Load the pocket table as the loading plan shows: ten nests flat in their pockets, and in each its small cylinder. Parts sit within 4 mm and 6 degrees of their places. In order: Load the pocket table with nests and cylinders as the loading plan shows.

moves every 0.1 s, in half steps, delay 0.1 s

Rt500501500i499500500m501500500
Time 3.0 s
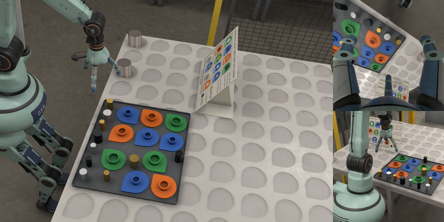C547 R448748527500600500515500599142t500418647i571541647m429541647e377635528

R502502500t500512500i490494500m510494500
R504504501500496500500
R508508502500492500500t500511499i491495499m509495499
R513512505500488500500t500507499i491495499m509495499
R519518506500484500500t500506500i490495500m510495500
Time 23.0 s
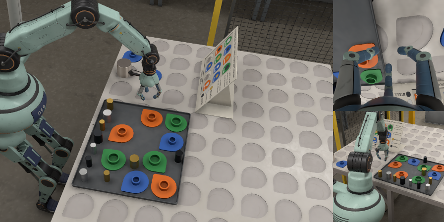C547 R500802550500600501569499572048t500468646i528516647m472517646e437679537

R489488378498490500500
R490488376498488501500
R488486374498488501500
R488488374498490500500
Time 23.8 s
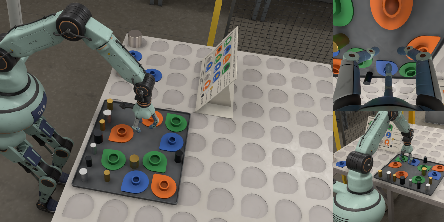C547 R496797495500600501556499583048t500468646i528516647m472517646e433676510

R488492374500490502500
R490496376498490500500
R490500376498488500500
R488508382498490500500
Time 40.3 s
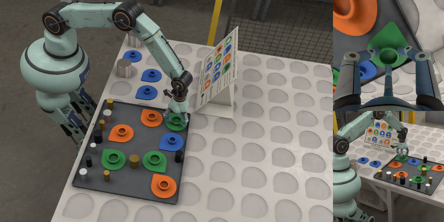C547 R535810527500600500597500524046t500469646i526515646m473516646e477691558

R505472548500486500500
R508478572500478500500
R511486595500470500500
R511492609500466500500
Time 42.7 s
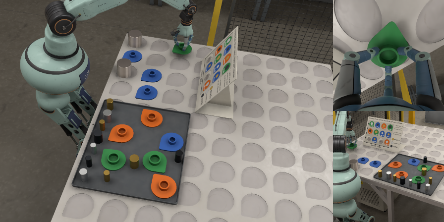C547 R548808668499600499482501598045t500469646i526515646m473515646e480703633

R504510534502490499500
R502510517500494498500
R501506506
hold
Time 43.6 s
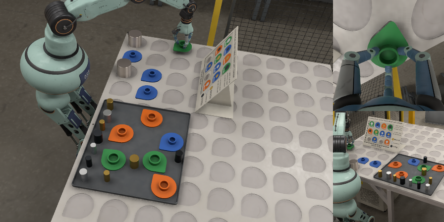C547 R549810673501600499478501598045t500469646i526515646m473515646e480708636

R506522499495502497500
R502518500
R500514500
R500510500
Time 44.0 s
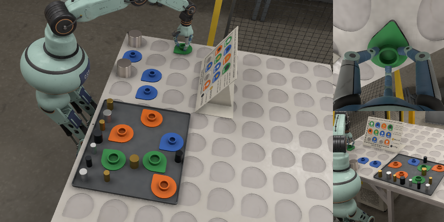C547 R549815673502600497479503598045t500469646i526515646m473515646e481712637

R497506503
R495502505501500502500
R498502501503500503500
R500504498505500503500t500512496i485492494m515492495
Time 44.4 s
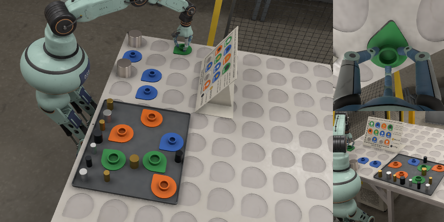C547 R549816673501600498479502598045t500468646i526515646m473515646e481713637

Rt500504499i495497499m505497499
R502500499t500499500i501501500m499501500
Rt500497500i503501500m498501500
Rt500495500i504502500m496502500
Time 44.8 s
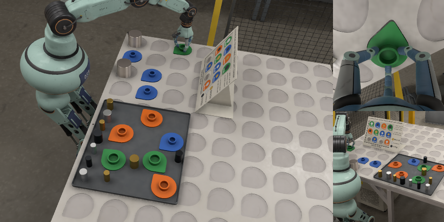C547 R549816673500600500479500598050t500466647i528516647m471516646e481713636

Rt500493500i507504500m494503500
Rt500496500m495503500
Ri503502500m497502500
hold
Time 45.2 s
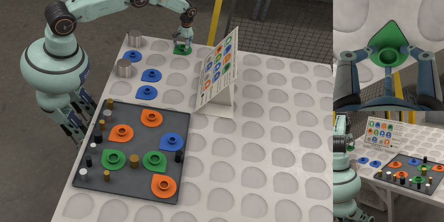C547 R549816673500600500479500598062t500461647i534520647m466519647e481713636

R498490500
R499478498
R494472482502502500500
R488472462502504500500m501500500
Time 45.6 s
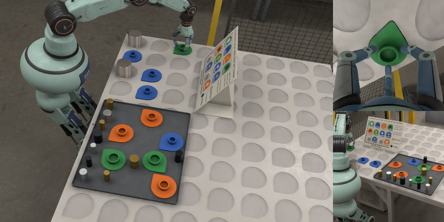C547 R549812671500600500479500598062t500461647i534520647m466519647e481708635

R479474433500508500500t500505499i494496499m506497499
R470478407498512501500t500503500i497498500m503499500
R464482389500512502500t500506499i492495498m508496498
R462488380500514500500t500500501i501500500m500501500
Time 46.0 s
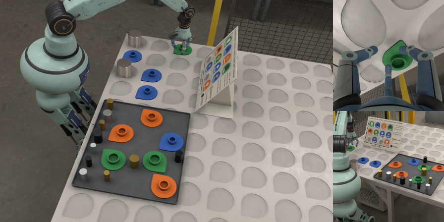C547 R543807653500600500487500599053t500465646i530517646m470517646e480692625

R461492376500516500500
R461494376500514502500i503502501m497502501
R461494378498514501500t500499500
R461496376498514501500
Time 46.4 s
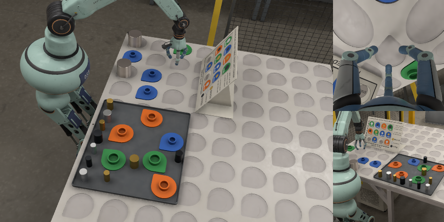C547 R535806626500600501498499600055t500464647i531518646m469518646e477679610

R461496378500514502500
R461496378500516502500
R461498376498516501500
R459498375498514501500
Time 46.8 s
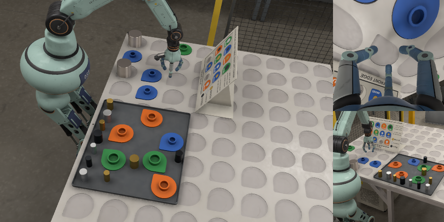C547 R526805598500600501509499600056t500464647i531518647m469518646e474672596

R461496378498514500500
R461496378498514500500
R461496378500516502500
R461498378500516502500
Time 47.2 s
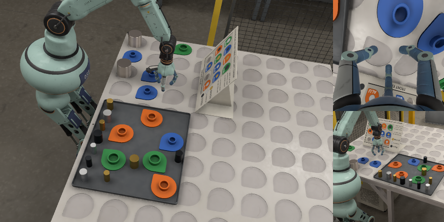C547 R518804572500600501521499598056t500464647i531518647m469518646e471669581

R461500378498514500500
R460500380498514500500
R464502389498514501500
R469504404498512501500
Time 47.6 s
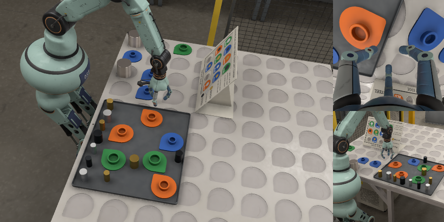C547 R510804546500600501531499595056t500464647i531518647m469518646e467669567

R475506422500508500500
R481508440500506500500
R488510462
R494510482498502500500
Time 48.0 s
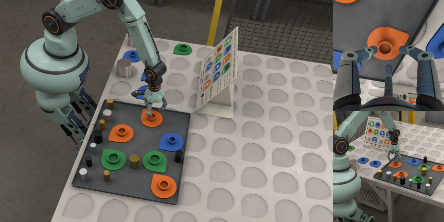C547 R506806532500600501535499593056t500464647i531518647m469518646e465671560

R497508493498502500500
hold
hold
hold
R500508500
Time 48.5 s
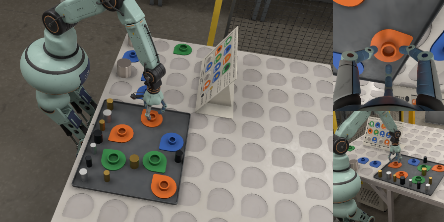C547 R506807531500600500536500593056t500464647i531518647m469518646e465672559

R500520500
R500526500
R500526500t500504500i497498500m503498500
R500520500t500505499i494497499m505497499
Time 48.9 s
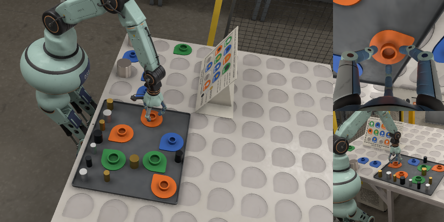C547 R506811531500600500536500593056t500464647i531518647m469518646e467675558

R500514500t500505500i496498500m503498500
Rt500505500i496498500m503498500
Ri497498501m503498501
Rt500505500i496498500
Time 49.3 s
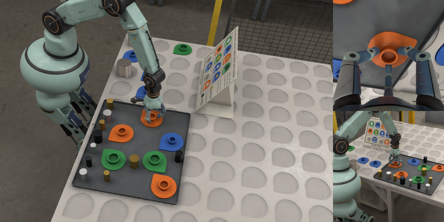C547 R506814531500600500536500593045t500470647i526515646m473516646e468677558

Rt500505500i496497500m504498500
Rt500499500i500500499m504497500
Rt500503499i496497499m504498499
Rt500509496i488493495m511493495
Rt500514495i483490493m514492493
hold
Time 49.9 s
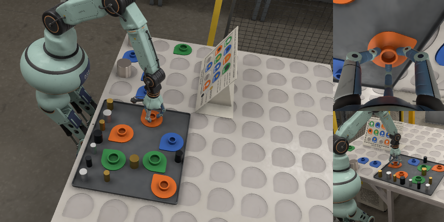C547 R506814531500600500536500593038t500473646i524514646m477514646e468677558

hold
R500492500
R501482502
R505468514500492500500
R512460529500482500500
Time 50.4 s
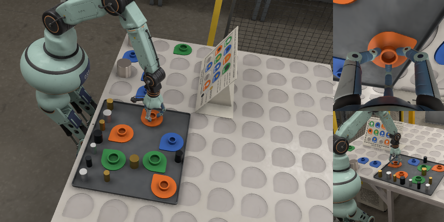C547 R506811532500600500536500593038t500473646i524514646m477514646e467674559

R525462553500470500500t500514495i483490492m515491493
R534472574500456502500t500515494i481489491m517490492
R542484592500444502500t500517494i479487490m519488491
R548492604502436500500
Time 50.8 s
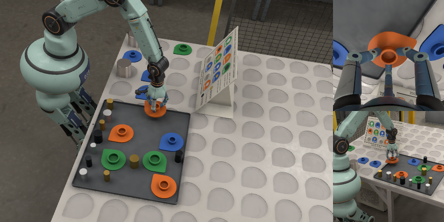C547 R512804545500600499509501600038t500473646i524514646m477514646e468670569

R549500608502434500500
R549504606500436500500t500517493
R551504608500434498500
R551504608502434499500
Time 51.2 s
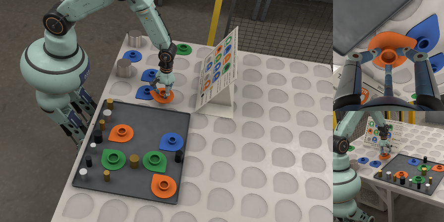C547 R522804568499600499461500592037t500473647i523514646m477513646e472671582

R549506608502434500500
R548508604500436500500
R542508592500444498500
R537510580502452499500
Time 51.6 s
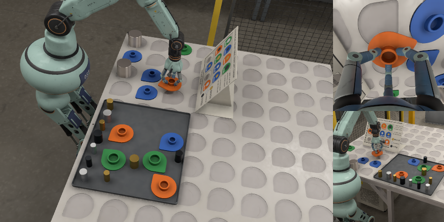C547 R532806591499600499422500563037t500473647i523514646m477513646e477676594

R530510565502460500500
R523512551500470500500
R515512532500480498500
R509510516502490499500
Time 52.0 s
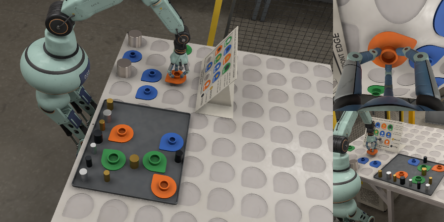C547 R538808605499600499408500539037t500473647i523514646m477513646e480681600

R503506505
R500502502
hold
hold
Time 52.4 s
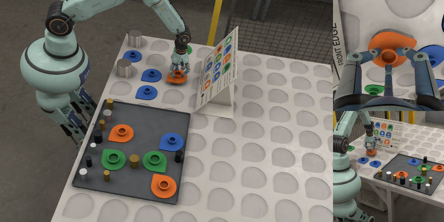C547 R538809606500600500407499537037t500473647i523514646m477513646e480682600

R500510498497500497500
R501520496493500494500
R500522500495500497500
R500518502497500497500
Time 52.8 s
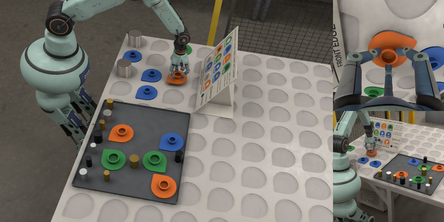C547 R539812605502600497407503537037t500473647i523514646m477513646e481684601

R500514500498500500500
R498510500
R497506503502500500500
R495502505504500501500
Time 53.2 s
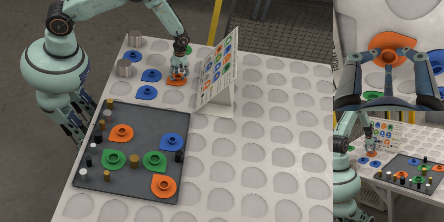C547 R538815606502600497407503537037t500473647i523514646m477513646e482685601

R498502501503500503500
R500504500505500503500t500513495i485490493m515492494
R500502498503500503500t500505498i495497498m505497498
R500500498t500499500i501501500m499501500
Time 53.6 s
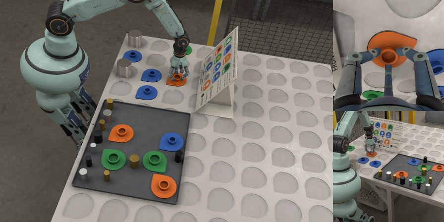C547 R538816606501600500407501537038t500473647i524513646m477513646e482686600

Rt500497500i503502500m497502500
Rt500495500i504502500m496502500
Rt500493500i506503500m494504500
Rm495503500
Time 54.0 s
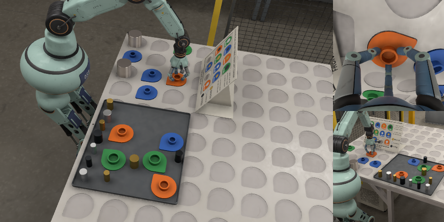C547 R538816606500600500407500537046t500469647i527516647m473515646e482686600

Rt500497500i503502500m497502500
hold
R500490500
R500480498
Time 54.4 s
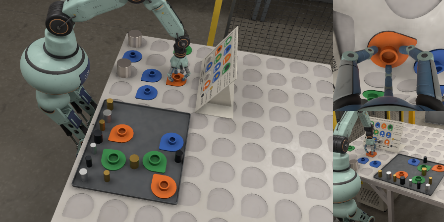C547 R538815606500600500407500537054t500465647i531518647m470518646e482686600

R499474485500502500500
R497472469500506500500t500501500
R493474441500510500500t500505499i494496499m506497499
R493478416500512500500t500503500i497498500m502499500
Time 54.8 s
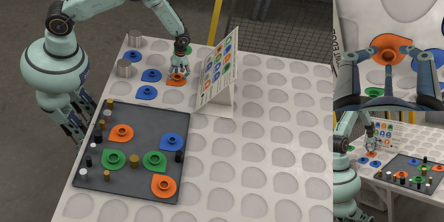C547 R538810601500600500408500539054t500465647i531518647m470518646e480681596

R491484397500514500500t500506498i492495498m508495498
R489486387500518502500t500500501i501500500m499500500
R489490380500518502500
R489492378500518500500t500498501i503502501m497502501
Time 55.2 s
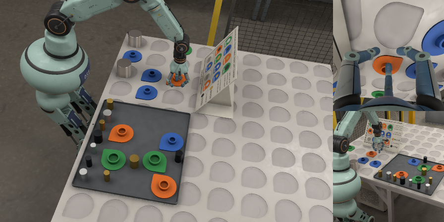C547 R536806578500600500414500550044t500469646i526515646m474515645e478679583

R489494378500518500500t500499500
R489496380500518500500
R489496380498518500500
R489496378498520500500
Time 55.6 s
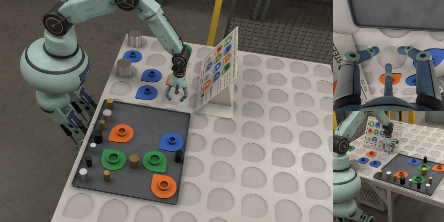C547 R534805552500600501421500562048t500468647i528516646m472516646e476681570

R489496380498518501500
R489498380500518500500
R491498381500518500500
R490500383498518500500
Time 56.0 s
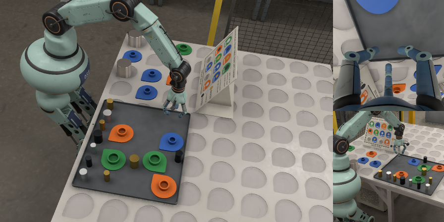C547 R532804525500600501431499572048t500468647i528516646m472516646e474687556

R491502399498516500500
R492504412498514500500
R494506429498510500500
R494508445498508500500
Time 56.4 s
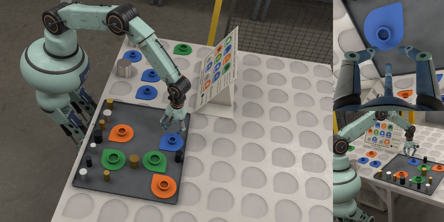C547 R531805504500600500439500579048t500468647i528516646m472516646e472695547

R498510467500506500500
R498510481
hold
hold
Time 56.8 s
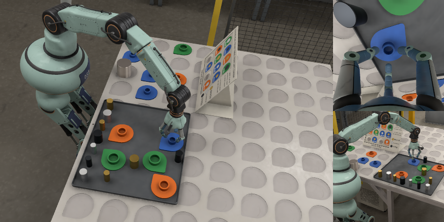C547 R530807497500600501442500581048t500468647i528516646m472516646e472699544

hold
R500512502
R500522502
R500528500
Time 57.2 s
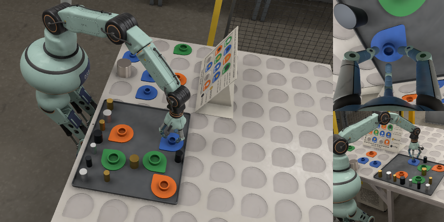C547 R530808498500600500442500581048t500468647i528516646m472516646e472701544

R500528498t500503500i497498500m503498500
R500522500t500505499i495497499m505497499
R500514500t500505500i496498500m503498500
R500506500t500505500i496498500m503498500
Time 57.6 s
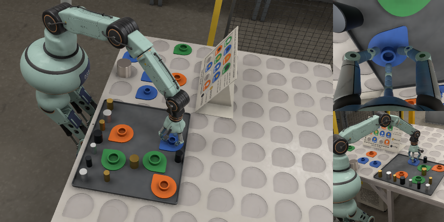C547 R530813497500600500442500581042t500471646i525514646m475515646e473704543

Rt500504501i497498501m503498501
Rt500505500i496498500
Rt500505500i496498500m504498500
Rt500501500i499500500m505497500
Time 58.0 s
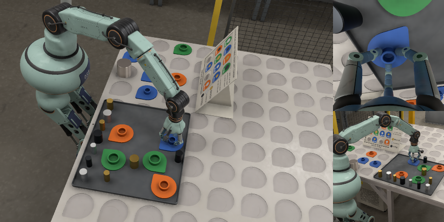C547 R530814497500600500442500581034t500476647i522513647m478513647e473704543

Rt500506498i493495497m508495497
Rt500513494i485491492m515491492
R500500500i484491492
R500492500m513492493
R501482502i486491493
